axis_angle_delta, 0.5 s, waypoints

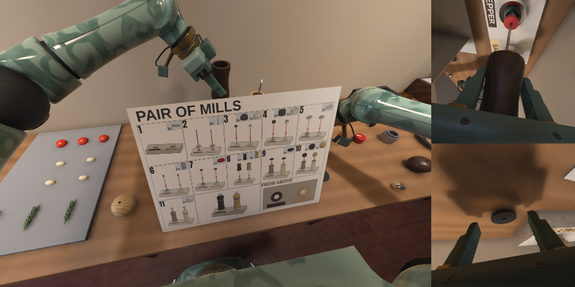R 515 -370 38, 52 33 -79, -53 85 0, 69. L 561 -91 199, -5 -60 -80, 100 -10 1, 51. Base. Head -9 51. Camera 165 -13 431, 62 -10 -77, -16 -99 0

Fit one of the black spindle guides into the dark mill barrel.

right position: 0.0 0.0 0.0
left position: 0.0 0.0 -9.2; rotation: 0.29 -0.44 0.85 0.1; gripper: 4.1
base: 0.0 0.0 0.0
head: 0.1 0.0
